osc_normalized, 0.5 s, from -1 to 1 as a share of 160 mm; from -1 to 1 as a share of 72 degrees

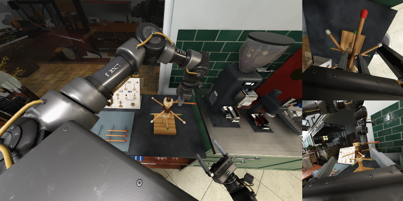R 373 -130 1092, 48 84 24, 87 -50 0, 110. L 583 75 1111, -4 8 -100, -89 -45 0, 28. Base. Camera 119 37 1610, 58 31 -75, 47 -88 0

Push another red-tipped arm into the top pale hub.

[0.000, 0.000, 0.000, 0.000, 0.000, 0.000, -1.00, -0.004, -0.001, 0.178, -0.006, -0.003, 0.000, 0.50, 0.000, 0.000, 0.000]
